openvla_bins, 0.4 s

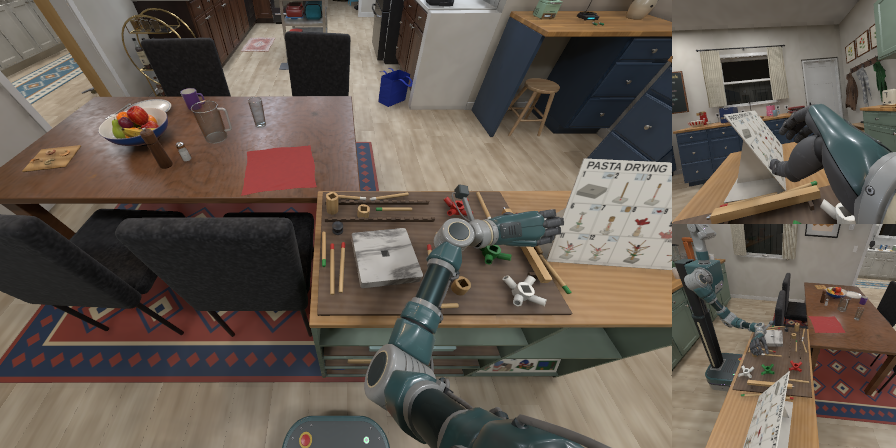R 479 -18 621, 77 -15 62, 62 -5 -78, 42, tips 15 18 124, 21 75 126, 4 76 125, -12 76 122, -28 78 109. Base. Head 0 50. Camera 668, 0 -64 -77

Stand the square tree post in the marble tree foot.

158 137 159 72 65 187 111 128 128 128 128 128 128 128 128 128 128 128 128 128 128 128 128 128 128 128 128
